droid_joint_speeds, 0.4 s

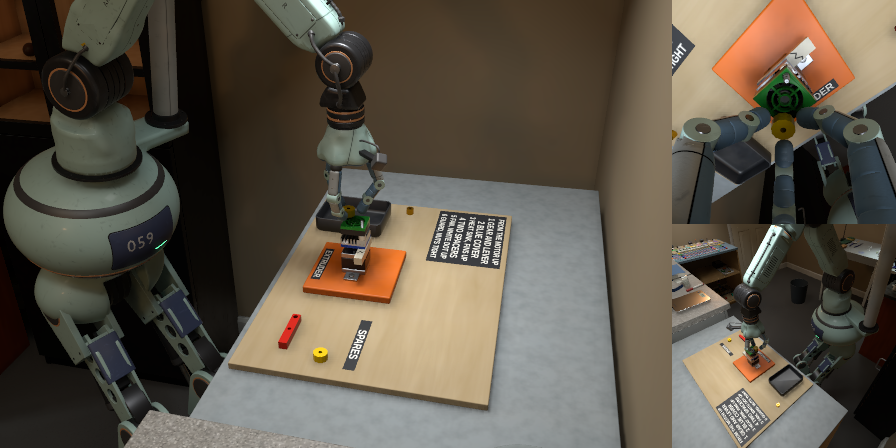R joints -18 23 106 -4 43 159, 437 145 137, 0 0 -100, -74 -67 0, 28, tips 0 -22 147, 19 11 147, -19 11 146. Torso joints 251. Base. Camera 1110 -698 717, -56 67 -49, 78 63 -3

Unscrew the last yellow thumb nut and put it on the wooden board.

[0.00, 0.00, 0.00, 0.00, 0.00, -0.15, 0.88, 0.000, 0.015, 0.000, -0.013, -0.008, 0.000, 0.011, -0.004, 0.000, 0.000, 0.000, 0.000, 0.000]
